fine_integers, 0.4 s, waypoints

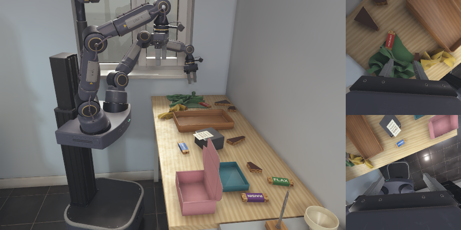R 421 -145 472, 0 0 -100, 0 -100 0, 110. L 516 468 188, 19 -15 -97, -49 -87 3, 54. Base. Camera 668 -1273 736, -15 89 -42, 98 17 3
42119,-14459,47194,31406,0,-17,11000,51648,46825,18769,29299,-7652,3433,5380,0,0,0

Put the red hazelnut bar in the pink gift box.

42117,-14453,47207,31414,-2,-17,11000,61270,49422,6866,28076,-10245,4755,5380,-3,15,-5
